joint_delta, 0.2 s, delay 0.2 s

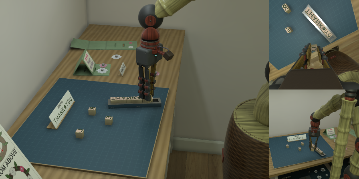R joints -7 -5 29 104 1 51 35, 492 61 107, 1 1 -100, -48 -87 -1, 23. Torso joints 120. Base. Camera 331 1352 811, 14 -87 -47, -99 -16 1

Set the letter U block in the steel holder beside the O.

R592483517533488471054495
